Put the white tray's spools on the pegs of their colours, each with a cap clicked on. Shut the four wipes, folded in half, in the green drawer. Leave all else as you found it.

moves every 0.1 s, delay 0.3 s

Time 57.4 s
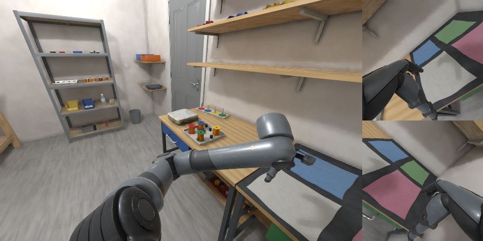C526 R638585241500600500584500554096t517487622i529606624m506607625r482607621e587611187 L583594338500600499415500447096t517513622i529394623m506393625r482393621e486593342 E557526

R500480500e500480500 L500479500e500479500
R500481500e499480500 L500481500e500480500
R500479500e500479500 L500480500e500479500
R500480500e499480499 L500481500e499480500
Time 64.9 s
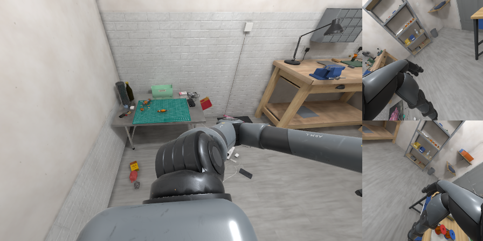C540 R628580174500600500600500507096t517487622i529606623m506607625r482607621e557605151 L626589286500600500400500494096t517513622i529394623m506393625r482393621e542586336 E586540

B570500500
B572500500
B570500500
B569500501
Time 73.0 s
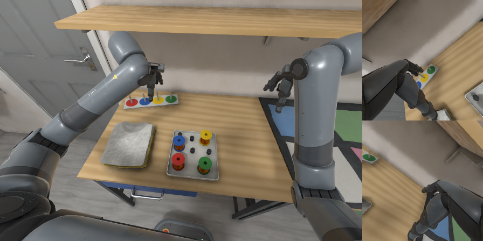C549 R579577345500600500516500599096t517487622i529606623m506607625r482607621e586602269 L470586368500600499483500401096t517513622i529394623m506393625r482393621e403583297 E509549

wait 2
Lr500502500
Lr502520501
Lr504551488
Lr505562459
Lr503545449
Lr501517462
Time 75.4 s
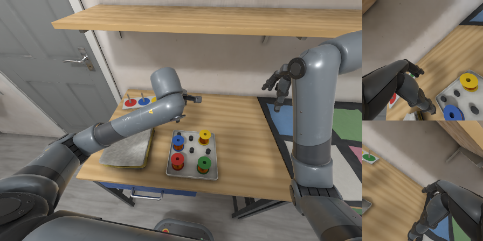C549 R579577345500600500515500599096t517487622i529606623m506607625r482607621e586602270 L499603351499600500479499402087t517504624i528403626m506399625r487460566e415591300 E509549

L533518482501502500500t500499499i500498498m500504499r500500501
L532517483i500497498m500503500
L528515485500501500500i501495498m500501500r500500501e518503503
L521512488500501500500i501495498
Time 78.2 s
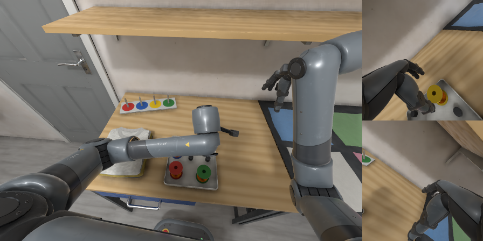C549 R579577345500600500515500599096t517487622i529606623m506607625r482607621e586602270 L526620337500600500474500403078t517500624i528405625m506406625r487460567e433598301 E509549

L500526499t500499500
L501524500t500495500i500503500m500504500r500500499
L500519500t500501500i500499500m500501500r500500501
L500512500t500497500i500501500m500502500r500500499
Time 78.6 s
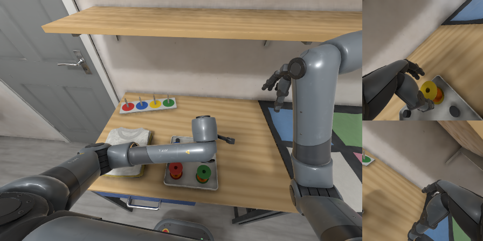C549 R579577345500600500515500599096t517487622i529606623m506607625r482607621e586602270 L526631337500600500474500403071t517496624i528408625m506409625r487460566e432601298 E509549

L500506500t500503500i500501500m500499500r500500501
hold
hold
hold
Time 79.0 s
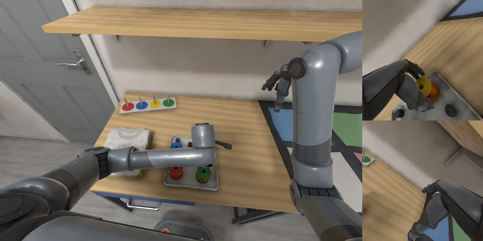C549 R579577345500600500515500599096t517487622i529606623m506607625r482607621e586602270 L526639337500600500474500403068t517494624i528408625m506411625r487460566e431603295 E509549

Lt500498500i500501500m500503500
Lt500493500i499507500m500509500
Lt500489500i499511500m500511500
Li499510500m500505500
Lt500497500i500504500m500504500
Lt500502500m500501500
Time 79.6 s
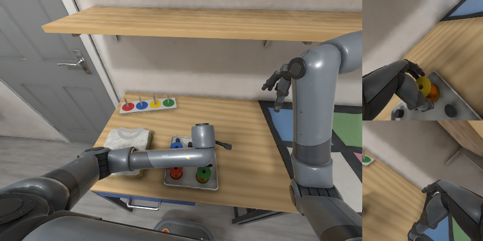C549 R579577345500600500515500599096t517487622i529606623m506607625r482607621e586602270 L526639337500600500474500403065t517494624i527412625m506413625r487460567e431603295 E509549

Lt500495499i500502499m500504499r500500499
Lt501484498i499508499m500509498r500500497
Lt501476495i499512498m500512497
Lt500502500i500499500m500498501r500500501
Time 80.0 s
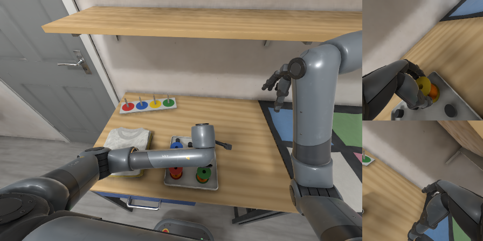C549 R579577345500600500515500599096t517487622i529606623m506607625r482607621e586602270 L526639337500600500474500403051t517488624i527420625m506421625r487460567e431603295 E509549

Lt499507501m500496501
Lt499509501i500496500m500495501
Li500498501m500498501
Lt500501500
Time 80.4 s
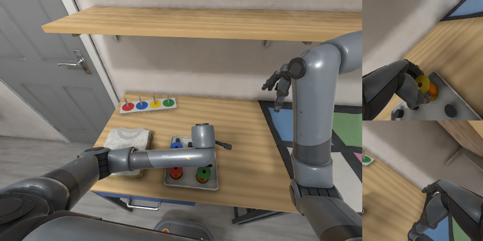C549 R579577345500600500515500599096t517487622i529606623m506607625r482607621e586602270 L526639337500600500474500403039t517480623i526424624m506425624r487460565e431603295 E509549

Lt500499500m500501500
Li500501500
Lt500499500
Lt500497500i500504500m500503500
Lt500495500i499506500m500505500
Lt500495500m500505500
Lt500496500i500502500
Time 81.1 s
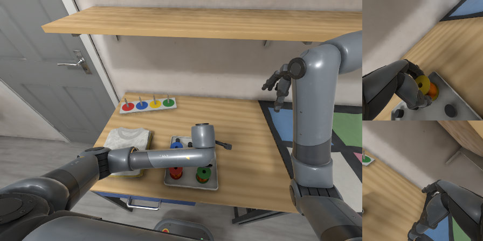C549 R579577345500600500515500599096t517487622i529606623m506607625r482607621e586602270 L526639337500600500474500403047t517485624i526422625m506422625r487460567e431603295 E509549

Lt501492499i500506499m500504499r500500499
Lt502482496i499510497m500508497r500500497
Lt502478495i499512497m500510496
Lt501482496i499510498m500509497r500500497
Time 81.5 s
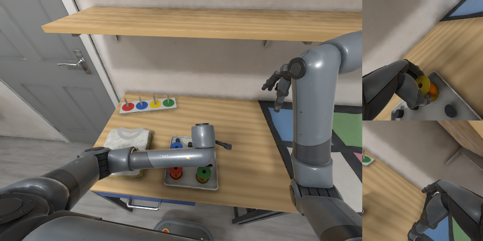C549 R579577345500600500515500599096t517487622i529606623m506607625r482607621e586602270 L526639337500600500474500403039t517482624i526426625m506426625r487460567e431603295 E509549

Lt501484497i499511499m500509498r500500497
Lt501485497i499510498r500500497
Lt501486497i499510498r500500497
Lt501488498i499508498m500507498r500500497
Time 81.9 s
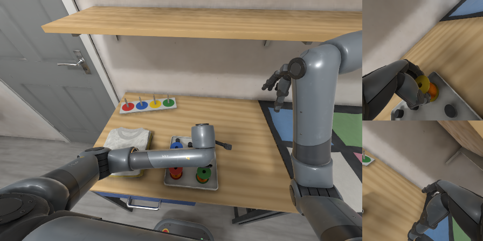C549 R579577345500600500515500599096t517487622i529606623m506607625r482607621e586602270 L526639337500600500474500403035t517479623i526427624m506427624r487460563e431603295 E509549

Lt501489498m500506498
L500498499t501490498i500507499r500499498
L500490499r500499498e499496505
L500480500e500493507
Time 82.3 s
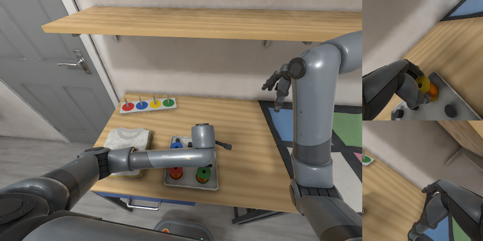C549 R579577345500600500515500599096t517487622i529606623m506607625r482607621e586602270 L526639337500600500474500403035t517479623i526428624m506427624r487460559e431603295 E509549

L499467500t501488499r500499499e503491509
L497458501
L491458509
L483467518500499500500
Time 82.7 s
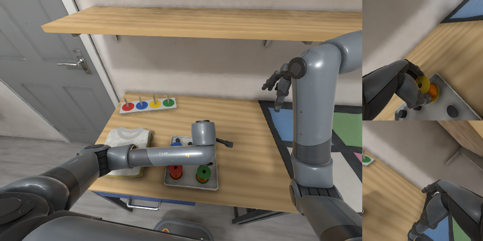C549 R579577345500600500515500599096t517487622i529606623m506607625r482607621e586602270 L526633336500600500474500403036t517480623i526428625m506428624r487459557e431602297 E509549

L476480526500497500500t501490498i500506499m500505499r500499499
L471491531500496500500t501491498
L470498533500496500500t501492499i500505499m500504499e481492501
L469499534500496501500e481491501
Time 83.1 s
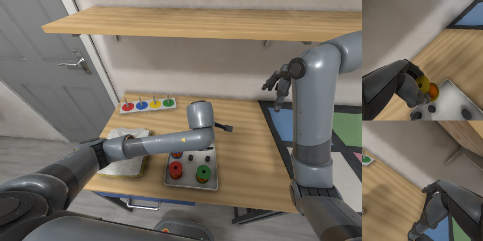C549 R579578345500600500515500599096t517487622i529606623m506607625r482607621e586602270 L521618342500600500475500403036t517480624i526428625m506427624r487458557e430598300 E509549

L470498534501496500500e483491500
L470498533501496500500t500491498i500506499
L469498533500496500500
L469498534500496500500
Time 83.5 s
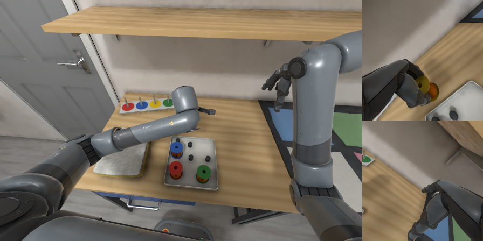C549 R579577345500600500515500599096t517487622i529606623m506607625r482607621e586602270 L508617356500600500481500402036t517480623i526427625m506427625r486457556e423594301 E509549

L470498533500497500500t501490499m500505498
L470498533501497500500t501489499i500507499m500506498
L470498533501496500500t501488498
L470498533500496500500
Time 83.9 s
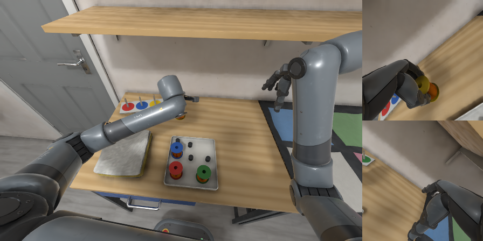C549 R579577345500600500515500599096t517487622i529606623m506607625r482607621e586602270 L497617369500600500486500401036t516480623i526428625m506427625r486457556e417591300 E509549

L470498533500496500500t501489498
L470498533500496500500t501490499e496488506
L470498533501497501500t501491499i500506499
L470497533501497500500m500505499
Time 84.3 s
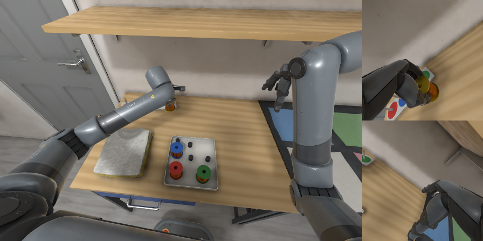C549 R579577345500600500515500599096t517487622i529606623m506607625r482607621e586602270 L482616385500600500492500400035t516479623i526428625m506427624r486457556e414588301 E509549

L473498530500497500500
L476498527500497500500
L482498521501497500500t501491499
L487498515t501492499i500505499
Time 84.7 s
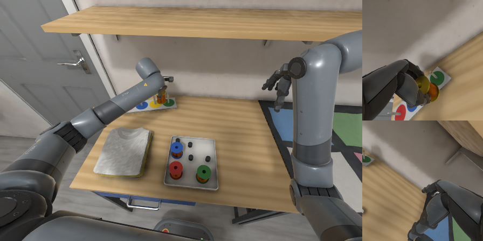C549 R579577345500600500515500599096t517487622i529606623m506607625r482607621e586602270 L469616400500600500497500400036t516480623i526428625m506427625r486457556e413583304 E509549

L493498507m500504499
hold
hold
hold
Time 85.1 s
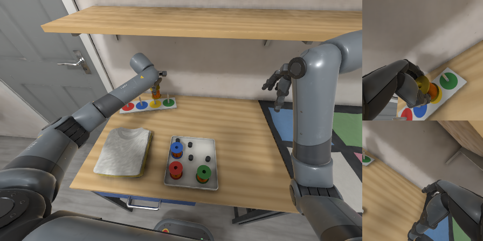C549 R579577345500600500515500599096t517487622i529606623m506607625r482607621e586602270 L462615408500600500500500400036t516480623i526428625m506427625r486457556e416581306 E509549

L498499502
L496499505
L494499508
L493500510
